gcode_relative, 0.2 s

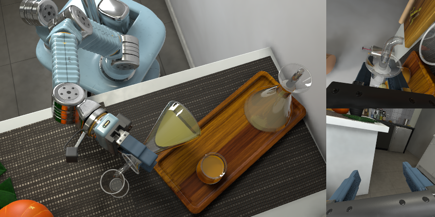R 317 -255 931, 88 43 -19, 47 -80 37, 94. L 455 548 1121, 13 99 1, 10 -1 -99, 34. Camera 554 634 1788, -30 -16 -94, -47 88 0

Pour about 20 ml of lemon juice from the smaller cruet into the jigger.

T2 G91 G1 X3.3 Y-1.4 Z3.6 A2.9 B6.8 C0.1 S24.4
